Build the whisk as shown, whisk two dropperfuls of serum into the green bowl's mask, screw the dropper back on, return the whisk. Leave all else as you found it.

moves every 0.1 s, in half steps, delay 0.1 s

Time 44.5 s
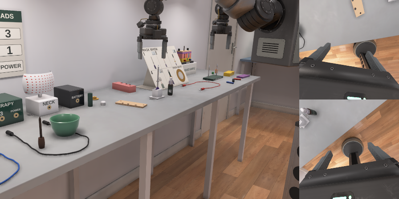C515 R601529646500600500587500550110e659430634 L503536556500600500587500550110e511441500

hold
B500500502
B500500507
B500500515
B500500523
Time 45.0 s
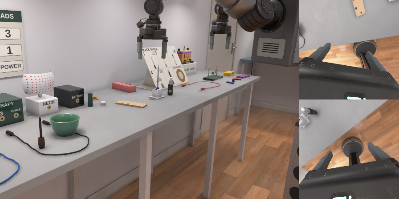C515 R600529645500600500586500551110e658430634 L503535555500600500586500551110e511441499

L500500496 B500500531
B500500538
R498500498 B500500545
L500500498 B500500550
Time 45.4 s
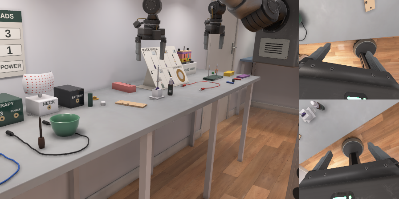C515 R586529638500600500580500560110e646430633 L501535536500600500580500560110e515441481

R500500498 B500500557
L500500498 B500500563
B500500567
R500498498 B500500573
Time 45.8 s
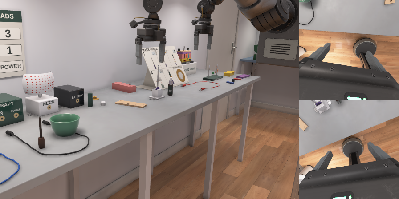C515 R570529625500600500570500572110e632430630 L501536512500600500570500572110e523441463

B500500576
L502498498 B500500580
B500500582
B500500584
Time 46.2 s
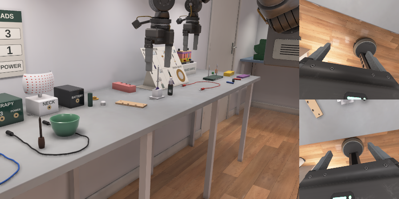C515 R548529599500600500549500587110e604430619 L510535472500600500549500587110e546441427

B500500585
B500500586
B500500588
B500500587
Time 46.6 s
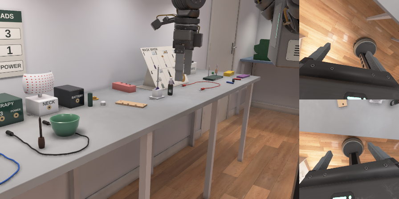C515 R533529569500600500526500597110e583430602 L529535436500600500526500597110e575441402

B500500585
B500500582
B500500580
B500500577
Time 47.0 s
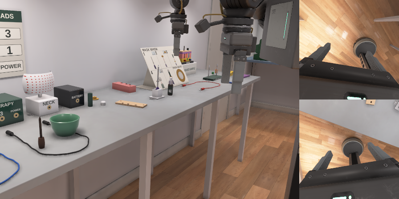C515 R528529541500600500504500600110e570430587 L552536411500600500504500600110e599441389

B500500572
B500500567
B500500563
B500500558
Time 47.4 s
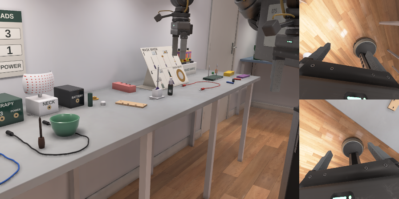C515 R528529510500600500481500598110e558430562 L581535389500600500481500598110e637441378

L498500502 B500500551
R500500502 B500500544
B500500538
R498500504 B500500531
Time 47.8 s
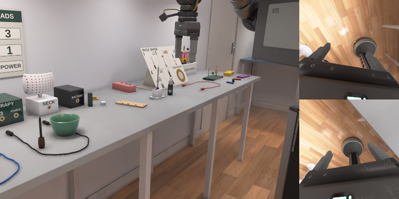C515 R532529493500600500468500595110e554430548 L601536380500600500468500595110e657441377

B500500523
L498498502 B500500515
R498500504 L496498502 B500500508
B503500502
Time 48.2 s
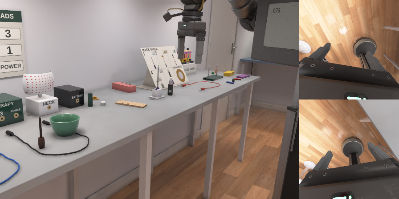C515 R533529487500600500464500593110e553430543 L608535377500600500464500593110e664441377

L498500502 B511500500
B523500500
B534500500
B544500499
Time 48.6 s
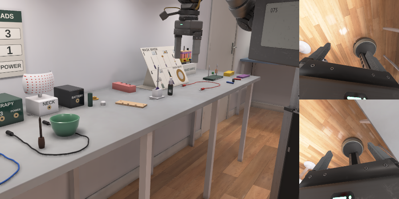C515 R528528485499600500463500593110e549430541 L603535376499600500463500593110e660441375

B553500500
B560500500
B564500500
R500500500 B567500500
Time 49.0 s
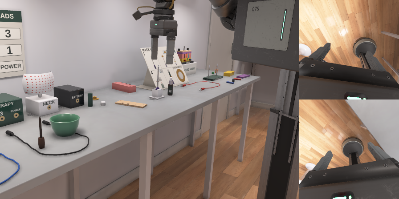C515 R506529476500600500463500593110e529430533 L580536367500600500463500593110e641441367

B568500501
B566500500
B564500500
B558500500
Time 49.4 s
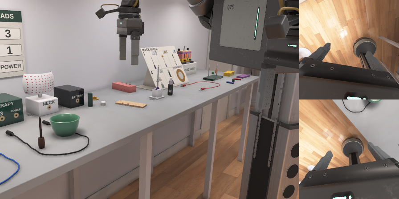C515 R479529466500600500463500593110e502430523 L554536356500600500463500593110e614441357

B550500501
B540500500
B531500500
B521500500
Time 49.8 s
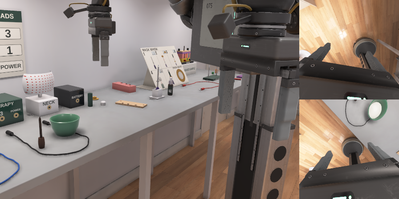C515 R460529458500600500463500593110e482430515 L535536348500600500463500593110e594441349

B509500499
B501500490
B499500473
L502496504 B500500455
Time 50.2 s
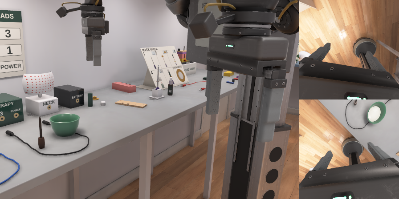C515 R457529461500600500466500594110e478430516 L528536349500600500466500594110e584441347

R494502506 B500500442
L488500504 B500500438
B500500440
B500500450
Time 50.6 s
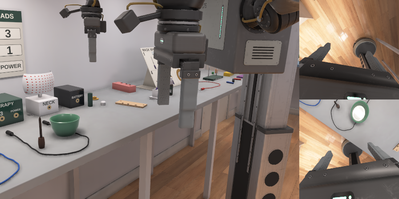C515 R451529481500600500481500598110e481430530 L504536360500600500481500598110e565441348

B499500466
L508500496 B499500485
R504498494 L506502494
hold
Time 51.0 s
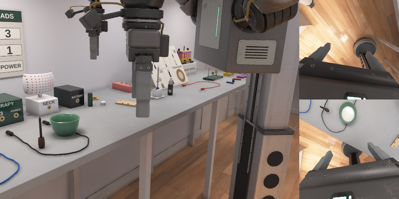C515 R452529492500600500489500599110e485430541 L495535367500600500489500599110e549441351

hold
R498500502
hold
hold
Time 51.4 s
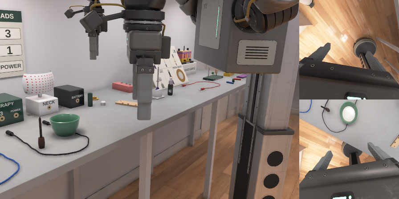C515 R451529491500600500489500599110e485430540 L495536366500600500489500599110e550441351

hold
hold
L500500500
hold
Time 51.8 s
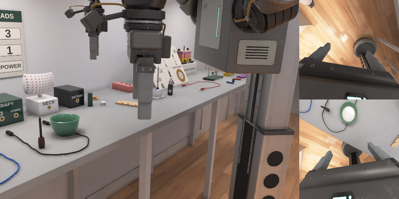C515 R452529491500600500489500599110e485430540 L495536366500600500489500599110e550441351

R500500508500504500460
R498500516498514500460
R494500528498526500460 L500500500
R493500544498538498460
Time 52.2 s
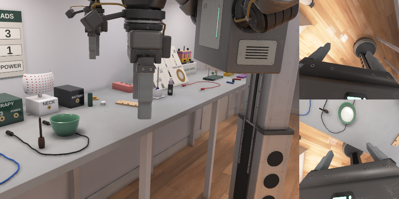C515 R451529493500600499496501600096e485430542 L495536366500600500489500599110e550441351

R489500560498552498463
R485500572496562498500
R485500578496568498500
R485500580496572498500e487516588
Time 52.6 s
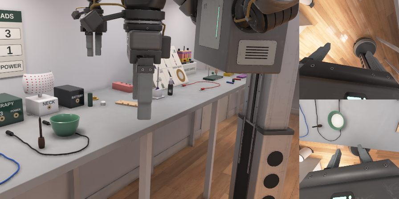C515 R449529506501600497535503594052e482430554 L495536366500600500489500599110e550441351

R487498578496572496500e487524590
R487500578496570496500e493526588
R485500578496568494500e493534586
R485500578498570494500e499532582
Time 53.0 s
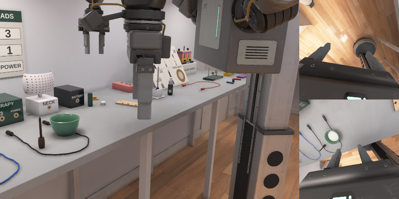C515 R446529523501600493577504564052e480435573 L495536366500600500489500599110e550441351

R485500578498570494500
R485502578498568494500
R485504578496570494500
R487508574496570492500
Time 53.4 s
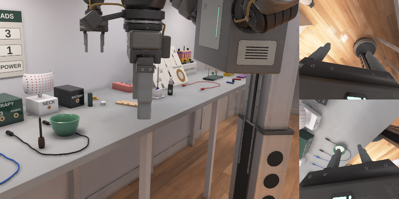C515 R442529542501599490599500511052e482442593 L495536366500600500489500599110e550441351

R487514574498570492500
R487520570498568490500
R487526568498570490500
R487530566498570490500
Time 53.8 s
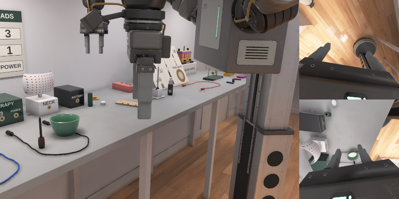C515 R440532555502599487594494467052e484446602 L495536366500600500489500599110e550441351

R489538566498570490500e511532542
R487542562498568490500
R489546560498568490500
R489550560498570488500
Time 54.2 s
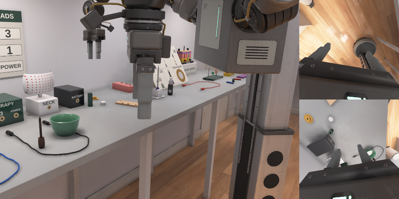C515 R437542570502599484560485421052e486456613 L495536366500600500489500599110e550441351

R489554560498570486500
R489554558498570486500
R489552558498568488500
R489552558498568486500
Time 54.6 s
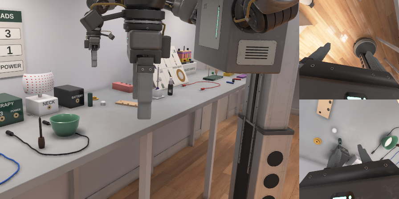C515 R434553582503598480512480403052e487466619 L495536366500600500489500599110e550441351

R491552558498568486500
R491554558498570484500
R489554558500568484500
R489554560500568484500
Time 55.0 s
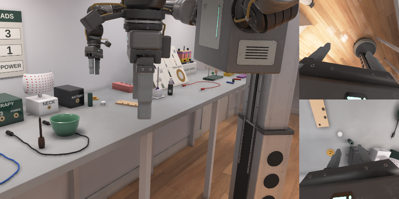C515 R432563593504597477467480408052e487473621 L495536366500600500489500599110e550441351

R489552558500568484500e496538502
R489552558498568482500e490538492
R489552558498568482500
R489552558500568482500
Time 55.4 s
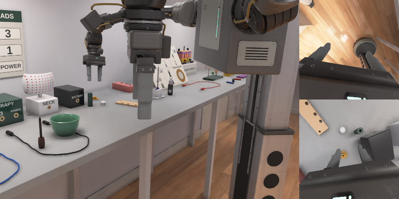C515 R430576607504596473420487441052e485485620 L495536366500600500489500599110e550442351

R489550554500562484500
R491544546500554484500
R494534536500542488500
R494524526500530490500
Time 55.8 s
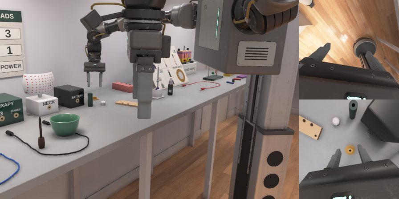C515 R428584616505596471404497474052e482493615 L495535366500600500489500599110e550442351

R496516518500520494500
hold
hold
hold
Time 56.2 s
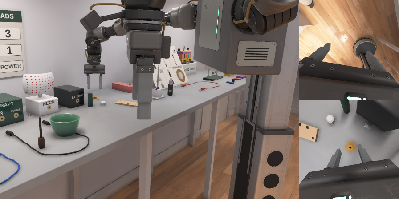C515 R427587619504595470401500486052e479499610 L495536366500600500489500599110e550442351

R498514504
R496532504
R496548502
R498552502500500500486
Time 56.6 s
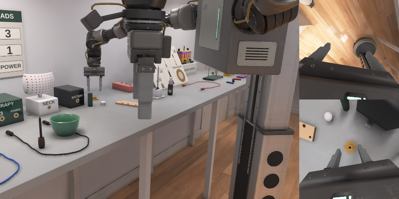C515 R427591620505595470401500485052e478502607 L495536366500600500489500599110e550442351

R500546500
R500530500
R500514500
hold
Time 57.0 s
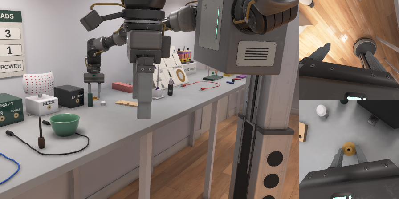C515 R427599620505595470401500485038e477510604 L495536366500600500489500599110e550442351

hold
R500500500500500500462
hold
hold
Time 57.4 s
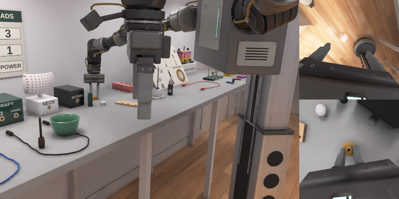C515 R427600620505595470401500485020e478511604 L495536366500600500489500599110e550442351

hold
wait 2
R500484500
R500464498500502500500
R504442488502508500500
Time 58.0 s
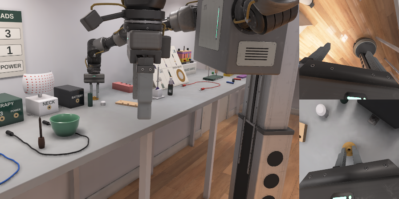C515 R427599620505595470401500485019e477510604 L495536366500600500489500599110e550442351

R510428474502512498500
R515418458502518498500
R517420446502522498500
R515418438502526500500e557448571
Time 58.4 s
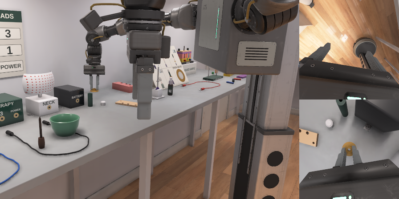C515 R428585615503596472400501494019e482497616 L495536366500600500489500599110e550442351

R519424422502532500500e547454555
R523434404502536500500
R529452390502538498500e520482522
R533470384502538498500e506486504
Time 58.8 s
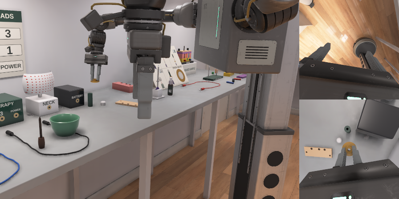C515 R432570599496597475401500517019e493489629 L495536366500600500489500599110e549441351

R534488378500538500500e492496494
R532498376498538500500e478508482
R532500376498536500500e466512466
R532500378498536500500e457512455
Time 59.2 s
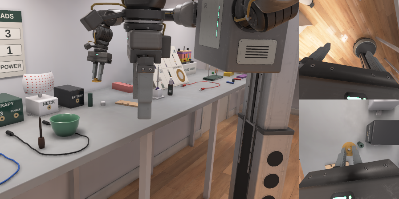C515 R439565574489597478410499543019e492487627 L495536366500600500489500599110e549441351

R532500376498536502500e451506443
R532502378498536502500e445500431
R532500378496536502500e441488417
R531500386496534500500e443484409
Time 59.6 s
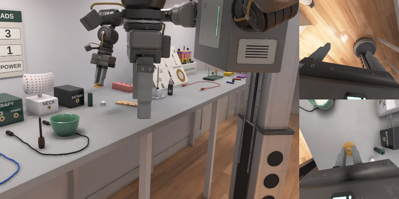C515 R445566548482596481424499565019e482489615 L495536366500600500489500599110e549441351

R529498396496530502500e449470405 Le498494500
R525500418498524502500e461474414 Le500498502
R515498444498516502500e475484438
R510498466498510500500
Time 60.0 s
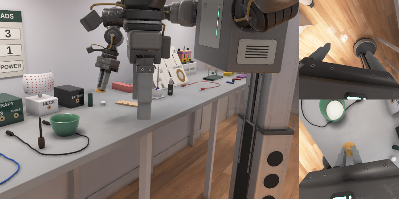C515 R451565525476596484441499581019e470483593 L495536366500600500489500599110e549441351

R504500486
hold
hold
hold
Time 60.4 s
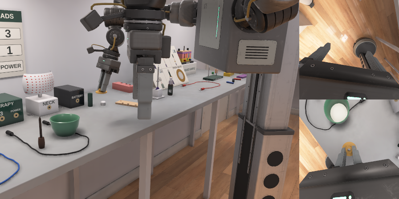C515 R452566522476596484444500583019e469483591 L495536366500600500489500599110e549441351

B500500499
B500500494
B500500487
B500500478
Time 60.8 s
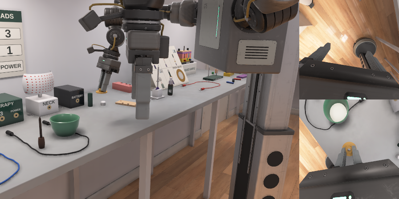C515 R452565523476596484444500583019e470483592 L493536367500600500490500600110e549441351

R500500504500502500500 B500500470
L498498504 B500500462
B500500454
B500500448
